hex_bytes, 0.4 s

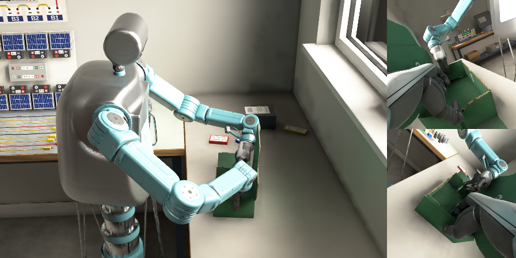R 133 1045 1339, 0 100 -2, 7 2 100, 8, tips 15 30 124, 15 62 124, 7 45 70. L 135 1032 1500, -37 88 -30, -6 30 95, 31, tips 15 -15 107, 16 -79 108, 7 -43 74. Base. Camera 1898, -1 48 88, 100 2 0

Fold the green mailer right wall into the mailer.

8037F07EC4627EE7FEFFF80B8377F780E7CC7EF7FE8187E38007F67EC7F080A80BAB0800800800800800800800800800800800800
